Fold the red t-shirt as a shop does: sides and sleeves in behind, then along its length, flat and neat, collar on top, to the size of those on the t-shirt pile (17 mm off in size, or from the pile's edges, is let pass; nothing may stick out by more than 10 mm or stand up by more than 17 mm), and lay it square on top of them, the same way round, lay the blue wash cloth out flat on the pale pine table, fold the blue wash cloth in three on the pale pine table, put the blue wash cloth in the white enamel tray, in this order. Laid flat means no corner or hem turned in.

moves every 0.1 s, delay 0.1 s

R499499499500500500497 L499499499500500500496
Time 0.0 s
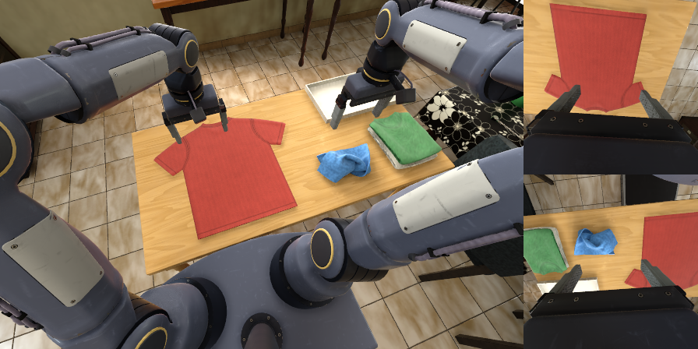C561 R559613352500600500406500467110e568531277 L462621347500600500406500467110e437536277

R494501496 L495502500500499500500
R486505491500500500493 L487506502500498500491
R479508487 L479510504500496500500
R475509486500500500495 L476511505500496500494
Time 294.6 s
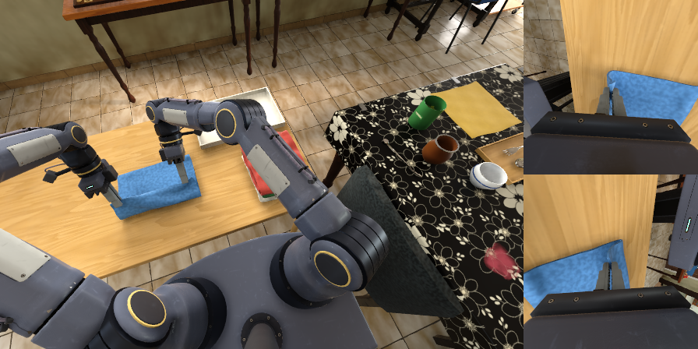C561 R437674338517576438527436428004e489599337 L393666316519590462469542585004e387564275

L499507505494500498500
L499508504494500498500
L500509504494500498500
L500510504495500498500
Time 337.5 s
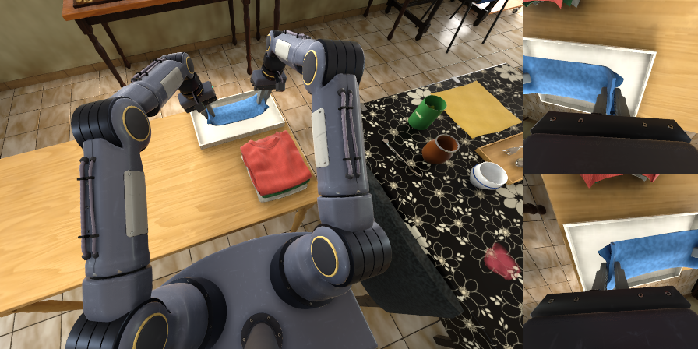C561 R499661416476597500409477465012e533572346 L454661399518597515408522468012e437578315

R500501500 L499501499
R500505500 L499505500
R500509501 L499509501
R500511501 L499511501
R500512501499500500500 L499512501
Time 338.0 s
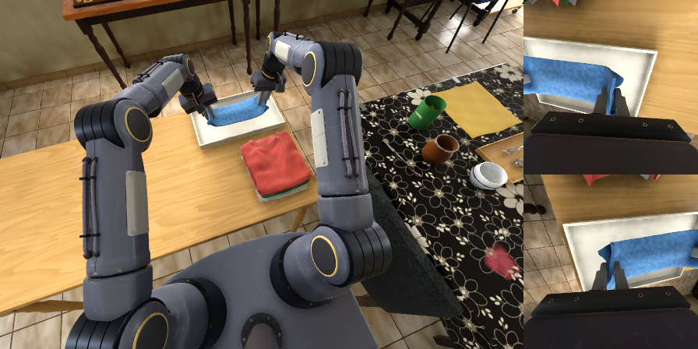C561 R499664416476597500409477465012e533574347 L454663399518597515408522468012e437580316

R500512501 L500513501
R500513501 L500513501499500500500
R500512501500500499500 L499512500
R499512500 L499512499
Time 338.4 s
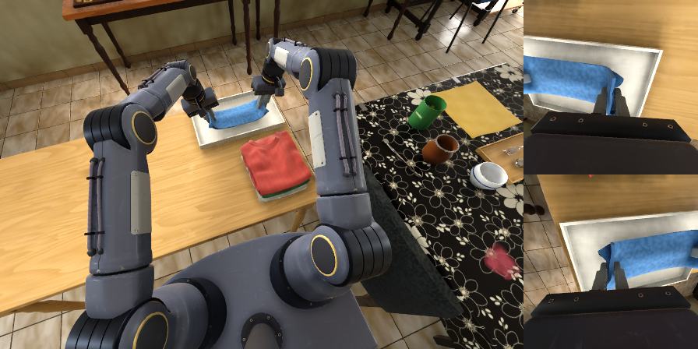C561 R499669417476597499409477465012e532578349 L454669401518597515408522468012e438585318

R500511500 L499511499500500499500
R500510500499500500500 L499511499
R500509500 L499509499499500500500
R500508499 L499507499
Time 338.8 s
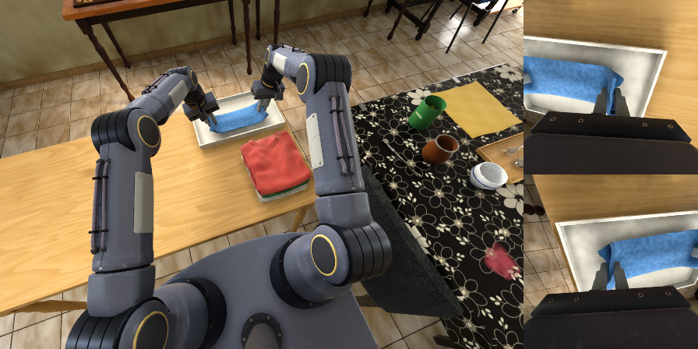C561 R499674418476597498409477465012e532582351 L454674401519597514408523467012e437589319

R500507499500500499500 L499507499
R500505499 L499505499
R500504499 L500504498
L500503498
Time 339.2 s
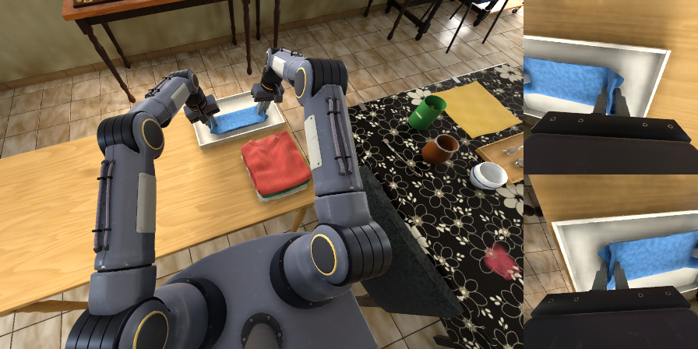C561 R499677418477597497409477465012e531585351 L453677401519597513408522467012e438591320

L500503498499500500500
hold
hold
hold
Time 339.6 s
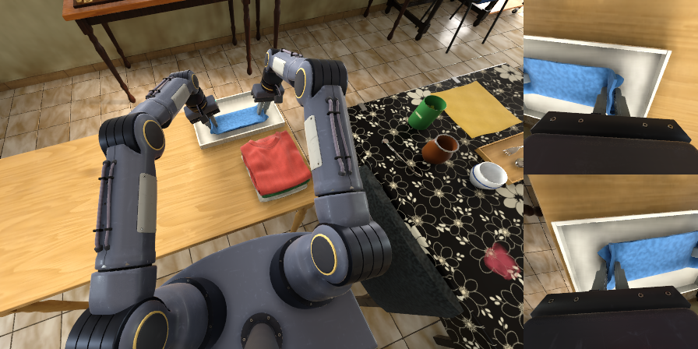C561 R499678418477597497409477465012e531585352 L453678401519597513408522467012e438592320

R500501499500500499510 L499500498500501501510
R501500499500500498511 L498499498499500502511
R503500500501500497500 L497500497499500503500
R504500500501500496518 L496500497499500504510
R503500500502500496500 L496499497499500504500
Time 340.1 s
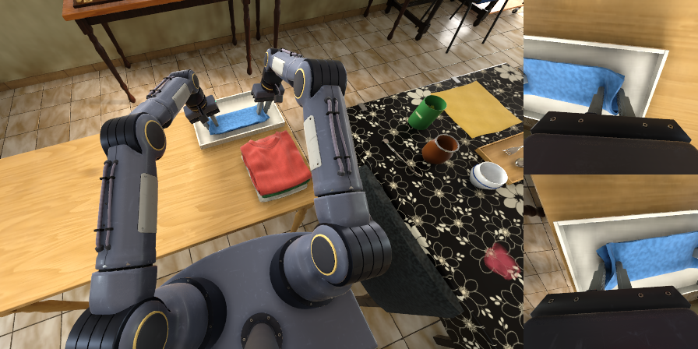C561 R500678418479598498409479465024e531585351 L453678401517598512408520467023e438593320

R503499500502500496507 L496499497499500504507
R504499500501501496500 L496499497499500503500
R504499500501501497506 L496499498499500503506
R503500500501500497500 L496500498499500503500
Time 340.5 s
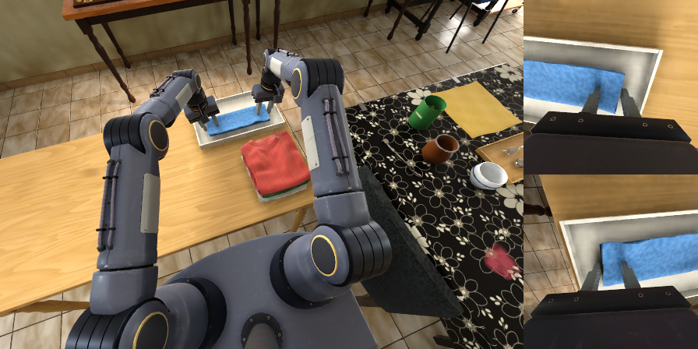C561 R502678419484599500408485465038e529585351 L451678400512599510407515467037e440592320

R503499500501500497500 L496499497499500503500
R502499499501500498500
hold
R501496499 L500496498
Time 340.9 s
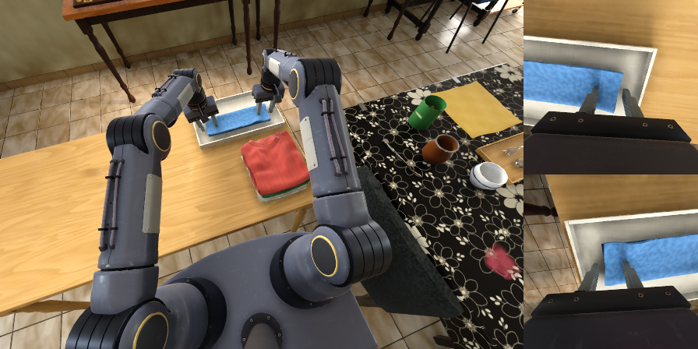C561 R503678419488599501407489465044e528584351 L450678400509599509406511467043e441593320

R500492499501500499500 L500493498500500501500
R500488498 L500489498501499501500
R500486497502500500500 L500487498501499501500
R500485497502500500500e496489495 L500484498501500502500
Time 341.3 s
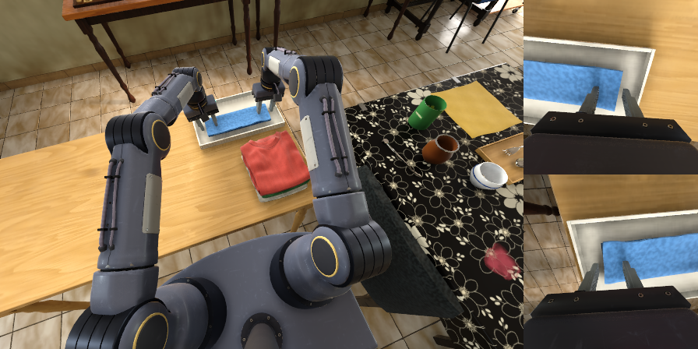C561 R503676419488599502407490465044e528582350 L450676399508599509406510466043e441591320

R500485498502500499500e495490495 L500485497501500502500
R499485498502500499500 L500484498
R500484498 L500485498501500501500
R500484498502500500500 L500485498501500502500
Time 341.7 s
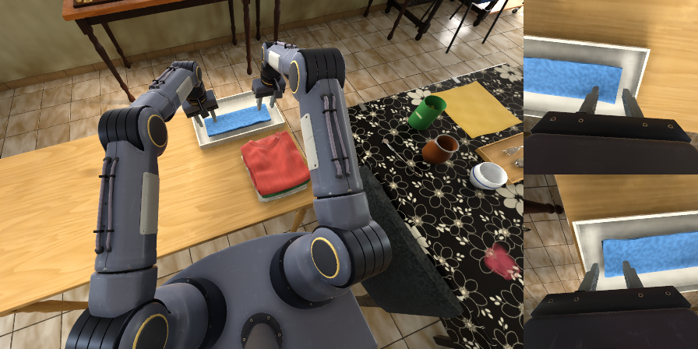C561 R503670419489599505407491465044e527576347 L450670399506599510406509466043e442586318

R501486498 L500486497501500502500
R500488498501500499500 L500487497501500501500
R500491498501500499500 L500490498501500501500
R499493499 L499494499
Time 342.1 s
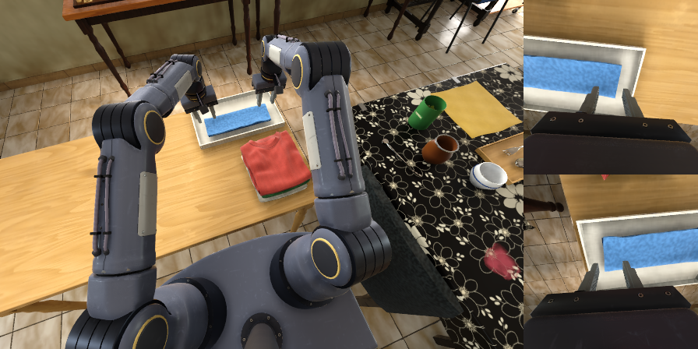C561 R503665419489599506407492465044e527572346 L450664399503599512406507466043e443581317

hold
hold
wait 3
R499499498 L499499498
hold
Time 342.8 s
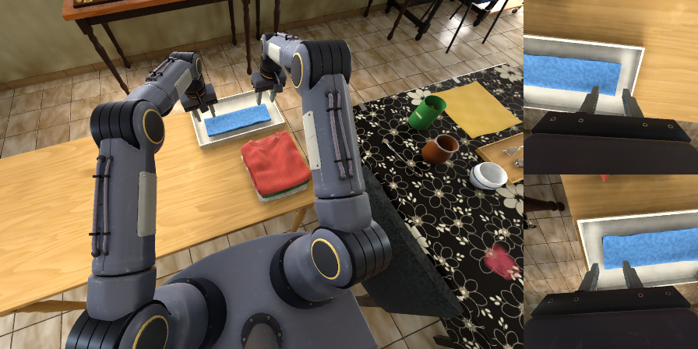C561 R503663419490599507407493465044e527571345 L450663399503599512406507466043e443580317

hold
hold
R502492496500500500506 L501492495500500500506
R505485493500500500513 L502485492500500500514
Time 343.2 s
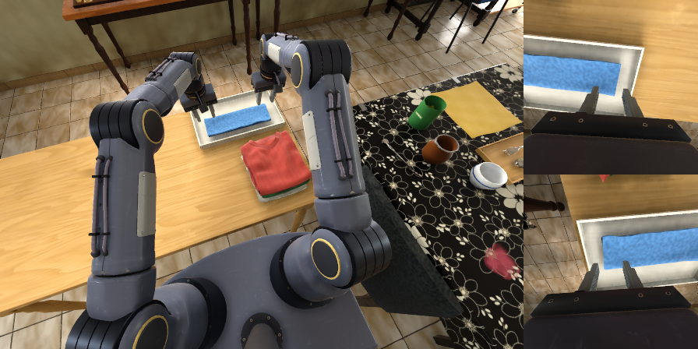C561 R503663418490599507407493465044e527571345 L450663398503599512406507466043e443580316

R507478490 L502478488
R508477489500500499522 L502477487500500500520
R509475488 L504475485
R510474486500500499509 L505475484500500501510
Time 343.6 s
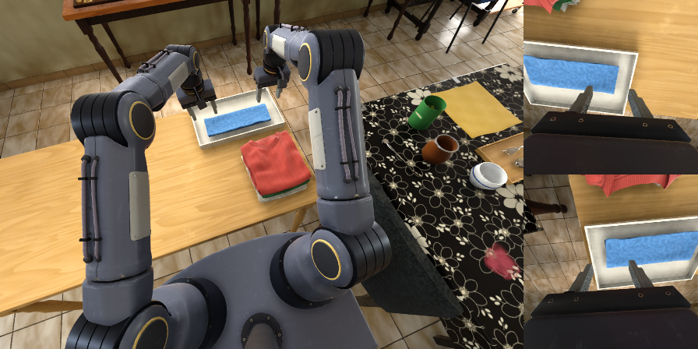C561 R506654415490599507407493465066e529565341 L451654394503599512406507466065e442572313

R512475484 L505475482
R512476482501500499507 L506476480499500501507
R513478480500500499500 L506479478
R514481478499500499504 L507481476499500500504
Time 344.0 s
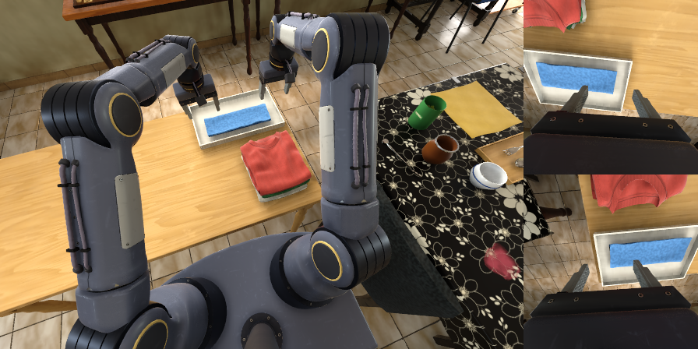C561 R511645408491599508407495465082e533555335 L453644387501599512406505466082e443562307

R516484477 L508484474498500500500
R516484475499500498505 L509484473498500500504
R516484474498500498500 L510485471497500501500
R517485472498500498504 L510485470497500500504
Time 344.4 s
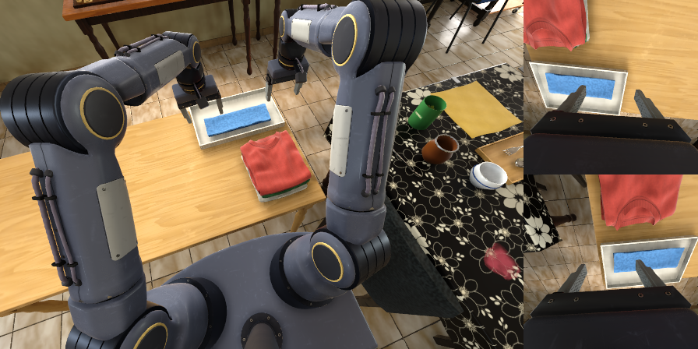C561 R518638399493600507407496465091e538547327 L457638377501600510406504466090e443553299

R518486471498500498500 L511486468497500500500
R518487470498500498504 L511486467498500500504
R518488469 L512488466498500500500
R518489469498501498503 L511490467498500500504
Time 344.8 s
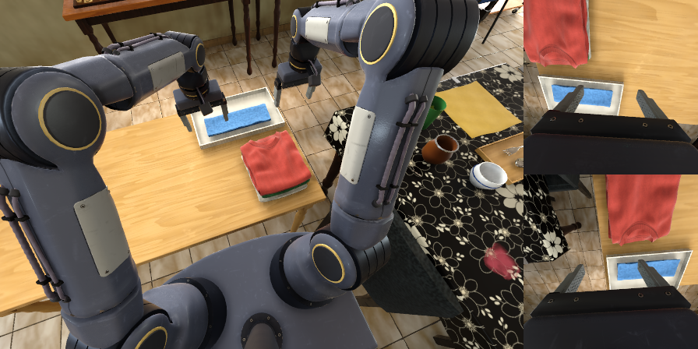C561 R525633388496600504406497465099e544540318 L461632364501600506406503466098e444545291

R518491469 L511491467497500500500
R518492469498500498504 L511492467498500500503
R518493469 L512493467498500500500
R516494470499500499500 L511494469498500500503
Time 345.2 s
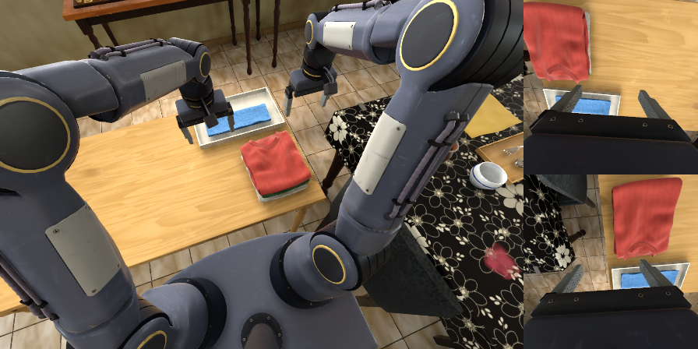C561 R533629375498600502406499465106e550535307 L466629351501600504406502466105e444538282

R515496473499500499500 L510496471498500500500
R514497474498500498504 L509498472498500500500
R512498476 L509498474
R510499480 L507499478498500500500
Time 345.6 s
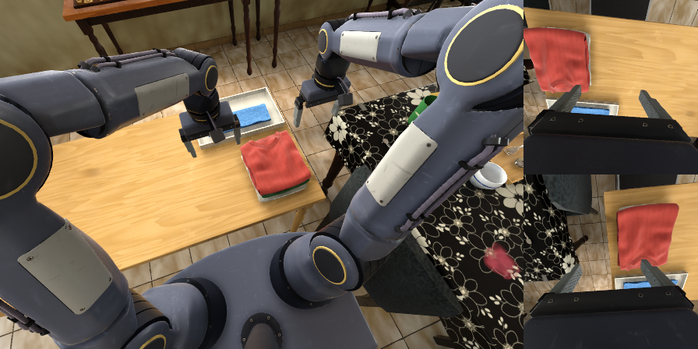C561 R539628365500600501406500465110e557532298 L471628339500600501406501465108e444535274

R506499488 L504499486
hold
L500499499
hold
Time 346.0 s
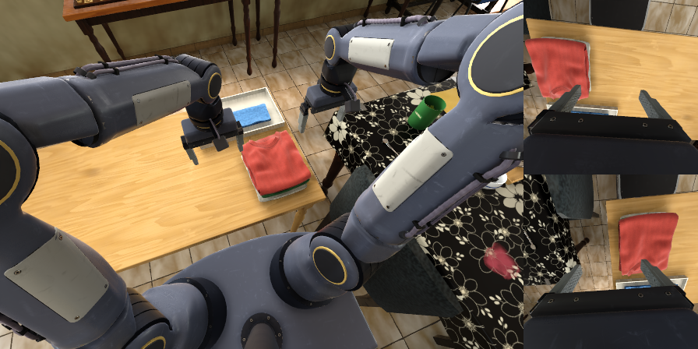C561 R541628361500600500406500465110e560532294 L472627335500600500406500465108e443533271

hold
hold
hold
hold
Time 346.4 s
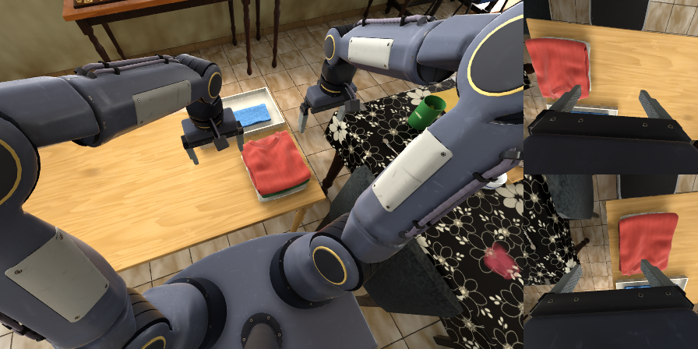C561 R541628361500600500406500465110e560532294 L472627335500600500406500465108e443533271

hold
hold
hold
hold
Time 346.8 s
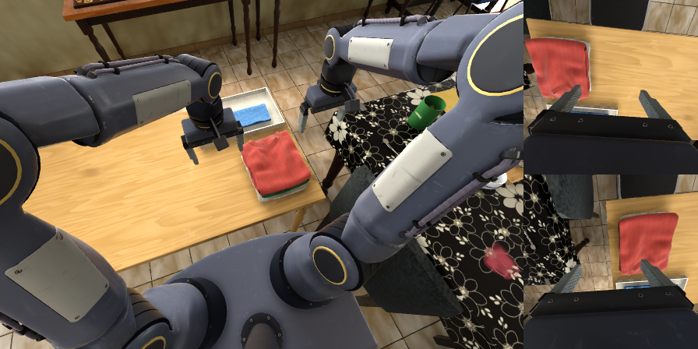C561 R541628361500600500406500465110e560532294 L472627335500600500406500465108e443533271

done
